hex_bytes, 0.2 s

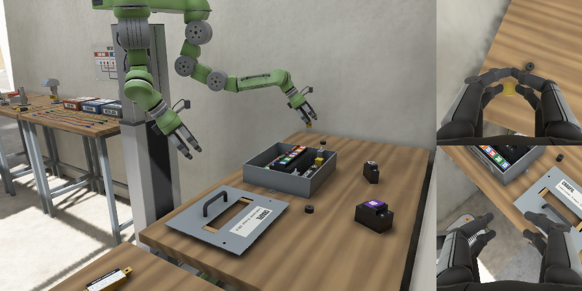R -97 333 960, 55 82 12, 22 0 -98, 51, tips 19 -34 147, 18 34 147, -18 34 147, -18 -34 147. L 437 389 1478, 59 79 -19, -31 0 -95, 0, tips 18 7 142, 18 -3 140, -18 -17 146, -18 18 146. Base. Camera 485, -1 32 95, 100 4 0

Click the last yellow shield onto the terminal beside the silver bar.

8008008008008008009798008008008008008008008008008008008008A69F27667D380783AFFF7FD88585280074B87E8007628898008A087D800800800
